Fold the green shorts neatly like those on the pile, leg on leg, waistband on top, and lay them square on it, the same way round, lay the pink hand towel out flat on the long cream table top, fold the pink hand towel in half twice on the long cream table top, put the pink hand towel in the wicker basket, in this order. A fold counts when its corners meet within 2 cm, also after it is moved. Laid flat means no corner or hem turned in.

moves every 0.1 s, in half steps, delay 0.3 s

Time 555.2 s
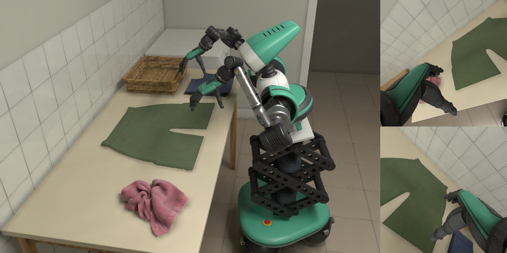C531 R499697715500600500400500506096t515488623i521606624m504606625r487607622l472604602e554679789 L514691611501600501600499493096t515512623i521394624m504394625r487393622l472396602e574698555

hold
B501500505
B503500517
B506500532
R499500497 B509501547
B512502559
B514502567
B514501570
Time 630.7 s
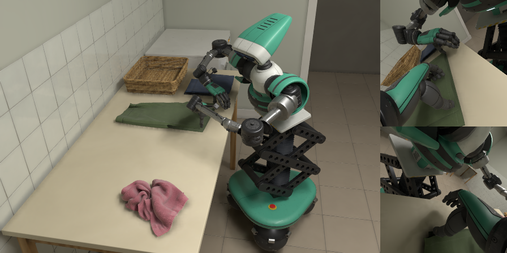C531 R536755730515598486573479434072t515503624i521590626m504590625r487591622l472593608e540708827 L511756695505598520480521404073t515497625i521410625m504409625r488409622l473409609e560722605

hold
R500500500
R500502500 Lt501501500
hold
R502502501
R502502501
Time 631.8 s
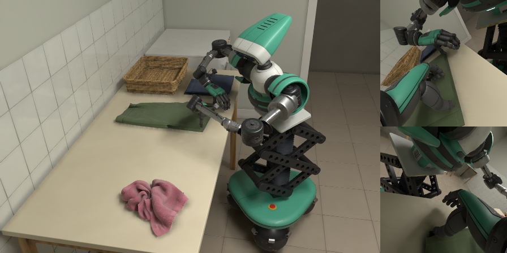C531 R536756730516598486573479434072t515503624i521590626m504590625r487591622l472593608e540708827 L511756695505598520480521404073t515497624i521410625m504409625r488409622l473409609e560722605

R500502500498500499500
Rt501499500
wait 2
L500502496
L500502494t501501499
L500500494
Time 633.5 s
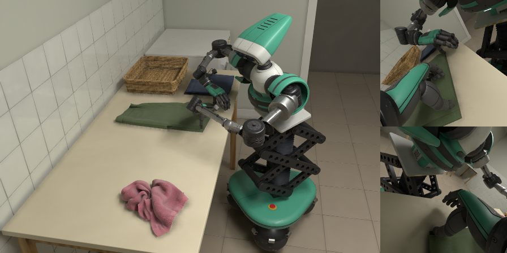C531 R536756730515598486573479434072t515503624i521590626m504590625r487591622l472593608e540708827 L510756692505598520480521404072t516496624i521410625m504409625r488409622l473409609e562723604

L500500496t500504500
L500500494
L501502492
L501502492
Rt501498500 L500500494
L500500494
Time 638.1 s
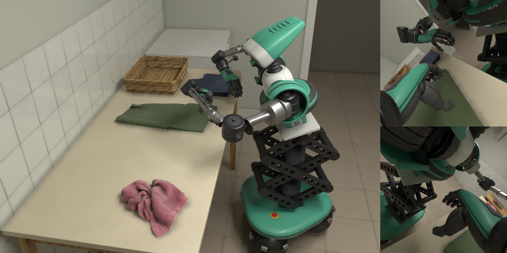C531 R557739734510598481546479414073t516502625i521590626m504590625r487591622l472593608e591707823 L516740700511598517448521417074t515498624i521410625m504409625r488409622l473409609e540716604

B493529444
B494524454
B495518466
B497511478
hold
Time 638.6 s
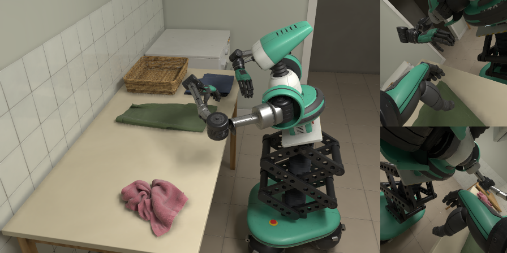C531 R572739731505598479524479405073t516502625i521590626m504590625r487591622l472593608e628706808 L524740708515598514429521432074t515498624i521410625m504409625r488409622l473409609e524716609

hold
hold
hold
hold
R495498502502504501500t499501500i500498500m500497500r500498500l501494501 L496498494500496500500t500495500i500503500m500503500r500503500l500503501
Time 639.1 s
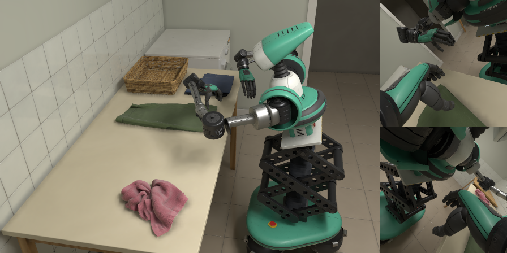C531 R575739731504598479519479404073t516502625i521590626m504590625r487591622l472593608e638707802 L526740710516598513426521436074t515498624i521410625m504409625r488409622l473409609e519716611

R486496510503508499500t499503500i500496500m500495500r500496500 L488498491498490499500t500493500i500505500m500505500r500505500l500504501
R477494515503512499500i500496500m500495500r500496500l500496501 L480496486498484499500i500505500m500505500r500505500
R472492517504516500500i500496500r500496500 L473494481497478501500t500494500m500501500
R464490523506522500500t500503500 L467494475497472501500t500485499i500508500m500504499
R457488524506524500500m500499500 L463494473496468500500t499500500i500501500m500501500r500501500
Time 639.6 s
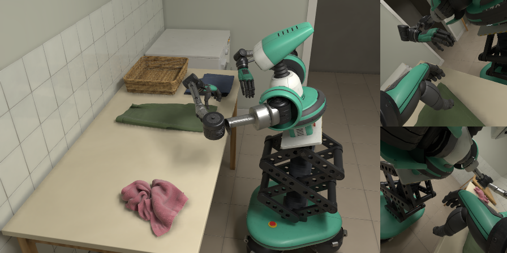C531 R573739732504598480515480403068t515504625i521588625m504587625r487588622l473587609e637707802 L525739708516598513429520432065t515493624i521413625m504413625r488413622l473414610e520716610

R454490525507526498500 L459496472496468500500t500504500
R453490523507526498500i500498500m500499500 L459496474496466500500
R454492521507526498500t501511499i500493499m500496499 L460496474496466500500e513484464
R454492519507526498500t500502500i500501500m500500499 L462494475496466500500e513482466
R452492518508526501500i500502500m500501500 L464494476496466500500e513486471
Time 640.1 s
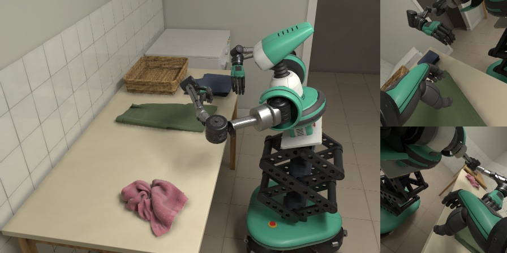C531 R562736738501599485493485401063t515507625i521585625m504585625r487585622l472587609e635707803 L514738702511598514450517415058t515489624i521417625m504415625r488415622l474417611e522714601

R453494517508526501500t500496500 L464498478496468500500e512490474
R453494517506526500500i500501500 L463496480497468501500
R452496514507526498500 L464498482496466500500
R452494514507526498500 L465496485496466500500
R453496512506526500500 L467498485496466500500
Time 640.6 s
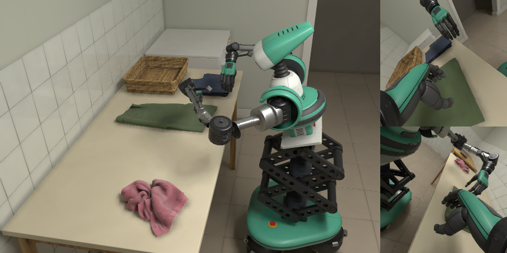C531 R549734744500600491469491405060t515510625i521584625m504584625r487585622l472587609e629708804 L504737695507599512480513403060t515491624i521416625m504415625r488415622l474417611e526710592

R453496510508526501500 L468498488495466502500
R452498510509526499500 L467498490495468502500
R449500511506528500500 L467498492497468501500
R450500509503530499500 L468500494498468499500e501486498
R447500506500532500500e469496497 L467500496498470499500e499486502
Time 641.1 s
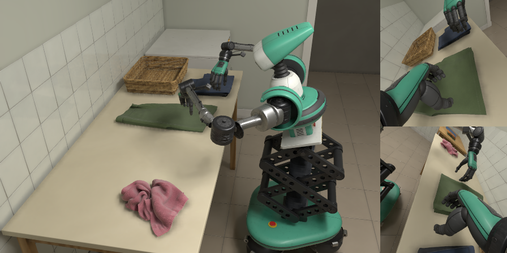C531 R536733748500600498447498415060t515509624i521584625m504585625r487585622l472587609e620709804 L494737692503600509511509401060t515491624i521416625m504415625r488415622l474417611e528708588

R444502502500532500500 L465500496498472499500e498490506
R438502500501534503500 L465502497498472499500
R435504497499534502500 L465504497498472499500
R434506494500534500500 L463504497498472499500
R434506492500534500500 L463504497498472499500
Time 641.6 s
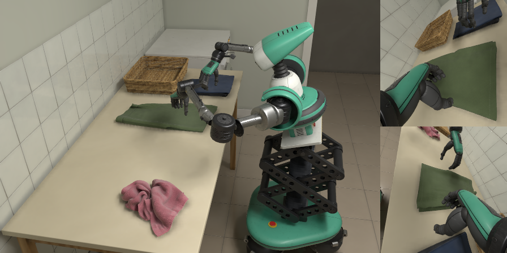C531 R521734750501600499425500434060t515509624i521584625m504585625r487585622l472587609e611709803 L485737690502600508539507408060t515491624i521416625m504415625r488415622l474417611e528705588

R435506491499534502500 L467506498498472499500
R438508489499534502500 L468506499498472499500
R440508488500534500500 L468504499498472499500
R443508487500534500500 L470504500498472499500
R449510489499534502500 L474506501496472499500e490490520
